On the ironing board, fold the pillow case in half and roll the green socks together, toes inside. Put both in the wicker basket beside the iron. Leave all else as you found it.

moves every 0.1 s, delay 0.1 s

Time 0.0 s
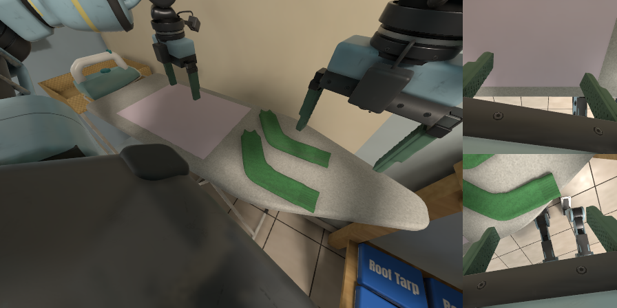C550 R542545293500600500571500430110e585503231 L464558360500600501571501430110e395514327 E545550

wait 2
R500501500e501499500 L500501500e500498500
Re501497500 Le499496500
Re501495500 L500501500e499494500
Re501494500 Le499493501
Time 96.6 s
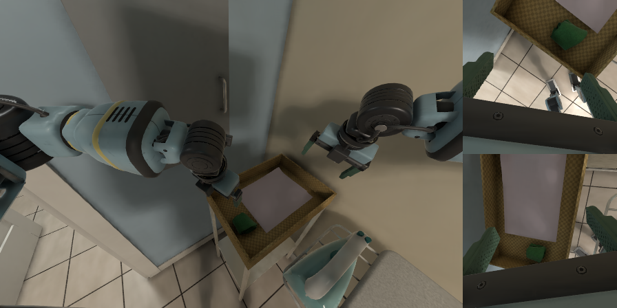C540 R568581336502594535576522438110e627522268 L491593318506596527582510444110e411533301 E502540

hold
hold
hold
hold
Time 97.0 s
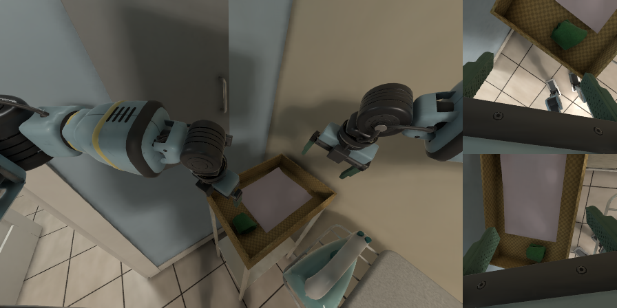C540 R568581336502594535576522438110e627522268 L491593318506596527582510444110e411533301 E502540

done
